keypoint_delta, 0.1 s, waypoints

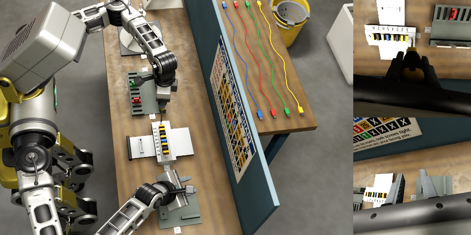R 132 1148 466, 61 65 45, 38 26 -89, 30. L 39 1143 779, 0 100 0, 1 0 100, 33. Base. Camera 2166, 7 85 53, 100 -8 0

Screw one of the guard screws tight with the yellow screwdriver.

R500501500499499501500499502 L501500499486500462513499538 B500500500
